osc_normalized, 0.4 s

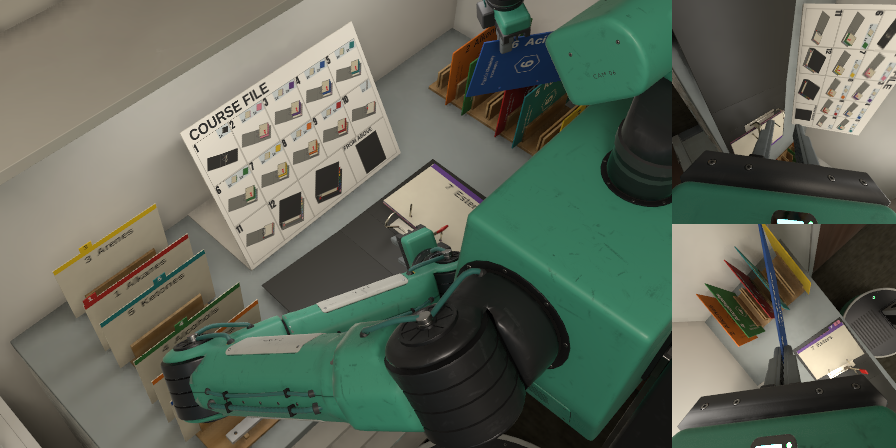R 469 -421 1172, 1 -26 -96, -85 50 -14, 2. L 371 -53 1008, 71 -33 -63, 62 -15 77, 28. Base. Camera -86 574 2086, 42 -43 -79, -72 -70 0

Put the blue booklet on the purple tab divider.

[-0.074, 0.162, -0.058, 0.286, 0.302, -0.486, 1.00, -0.084, -0.148, -0.062, -0.250, -0.137, 0.017, 0.49, 0.000, 0.000, 0.000]
